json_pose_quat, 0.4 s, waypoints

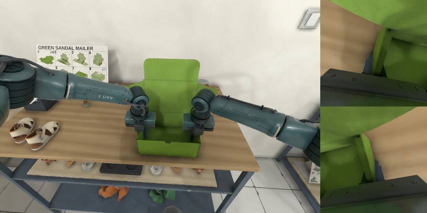R 535 -108 18, 14 -1 -99, -1 -100 1, 9. L 536 113 18, 13 2 -99, 0 -100 -2, 10. Base. Head 4 38. Camera 114 6 496, 79 6 -61, 7 -100 0
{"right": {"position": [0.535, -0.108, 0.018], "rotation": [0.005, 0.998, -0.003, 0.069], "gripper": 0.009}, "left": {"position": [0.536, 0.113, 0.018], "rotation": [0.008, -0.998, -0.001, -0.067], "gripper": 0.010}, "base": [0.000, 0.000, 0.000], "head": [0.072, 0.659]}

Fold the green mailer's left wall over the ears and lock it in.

{"right": {"position": [0.535, -0.108, 0.027], "rotation": [0.001, 0.998, -0.003, 0.069], "gripper": 0.030}, "left": {"position": [0.536, 0.110, 0.026], "rotation": [0.004, -0.997, 0.003, -0.071], "gripper": 0.030}, "head": [0.070, 0.659]}
